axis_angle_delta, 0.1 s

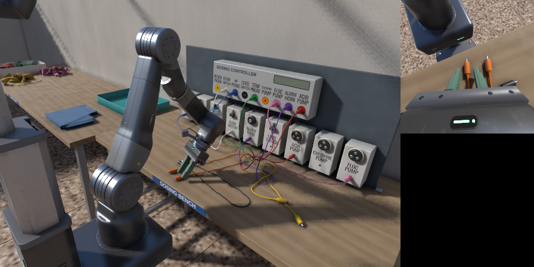R 348 25 26, -55 19 -81, 33 95 0, 30. Base. Camera -241 -637 615, 65 63 -43, 70 -71 1

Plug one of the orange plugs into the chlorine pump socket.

position: -0.7 0.2 -1.0; rotation: 0.08 -0.92 -0.38 0.1
